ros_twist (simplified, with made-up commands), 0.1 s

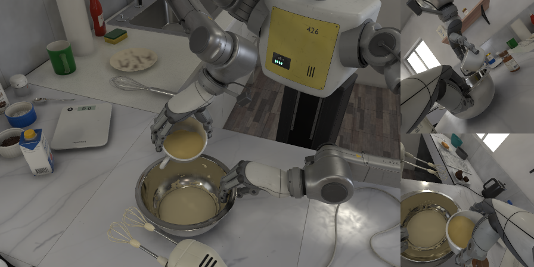R 622 -4 168, -6 -8 -99, 83 -56 -1, 103, tips 10 -3 133, 26 117 131, 8 116 134, -10 113 132. L 618 124 77, 32 -52 -79, -41 68 -61, 0, tips 17 -40 134, 25 -58 135, 6 -55 135, -11 -57 131. Camera 1053 433 711, -56 -51 -65, -66 75 -1

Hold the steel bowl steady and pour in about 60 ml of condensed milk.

right_twist: {linear: {x: 0.003, y: 0.009, z: -0.008}, angular: {x: -0.48, y: 0.32, z: 0.03}}
right_gripper: {position: 0.089}
right_thumb: {thumb_x: -0.005, thumb_y: 0.000, thumb_z: -0.010}
right_index: {index_x: 0.000, index_y: 0.000, index_z: 0.000}
right_middle: {middle_x: 0.000, middle_y: 0.000, middle_z: 0.000}
right_ring: {ring_x: 0.000, ring_y: 0.000, ring_z: 0.000}
left_twist: {linear: {x: 0.000, y: 0.000, z: 0.000}, angular: {x: 0.00, y: 0.00, z: 0.00}}
left_gripper: {position: 0.000}
left_thumb: {thumb_x: 0.000, thumb_y: 0.000, thumb_z: 0.000}
left_index: {index_x: 0.000, index_y: 0.000, index_z: 0.000}
left_middle: {middle_x: 0.000, middle_y: 0.000, middle_z: 0.000}
left_ring: {ring_x: 0.000, ring_y: 0.000, ring_z: 0.000}
